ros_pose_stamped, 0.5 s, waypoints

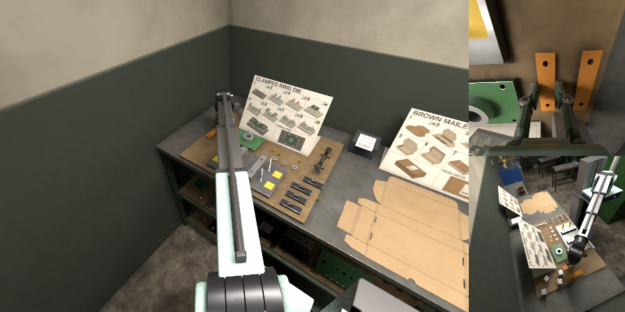R 586 -659 36, 0 -1 -100, 100 -1 0, 29. Base. Camera 1 103 792, 41 -59 -70, -83 -56 0
pose: {position: {x: 0.5856, y: -0.6586, z: 0.0363}, orientation: {x: 0.710, y: 0.705, z: -0.002, w: 0.002}}
gripper: {position: 0.0288}
base: {forward: 0.0000, left: 0.0000, turn_left: 0.000}

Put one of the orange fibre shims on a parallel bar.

pose: {position: {x: 0.4833, y: -0.6269, z: 0.1395}, orientation: {x: 0.710, y: 0.705, z: -0.001, w: 0.001}}
gripper: {position: 0.0188}
